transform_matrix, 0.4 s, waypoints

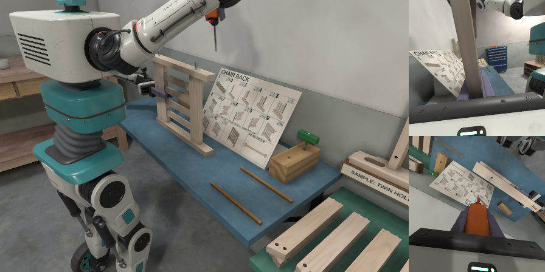R 412 -280 494, 31 -1 -95, -14 99 -6, 42. L 396 -41 162, -25 -97 0, -97 25 0, 20. Base. Camera -364 -839 563, 69 54 -49, 62 -79 1
right matrix: -0.940 -0.144 0.309 0.412 -0.155 0.988 -0.012 -0.280 -0.303 -0.060 -0.951 0.494; gripper: 0.042
left matrix: 0.004 -0.969 -0.247 0.396 0.001 0.247 -0.969 -0.041 1.000 0.003 0.002 0.162; gripper: 0.020
base: 0.000 0.000 0.000

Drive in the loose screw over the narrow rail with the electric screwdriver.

right matrix: -0.919 -0.320 0.231 0.378 -0.311 0.947 0.074 -0.243 -0.242 -0.004 -0.970 0.483; gripper: 0.032
left matrix: 0.005 -0.971 -0.239 0.397 0.001 0.239 -0.971 -0.041 1.000 0.005 0.002 0.162; gripper: 0.000
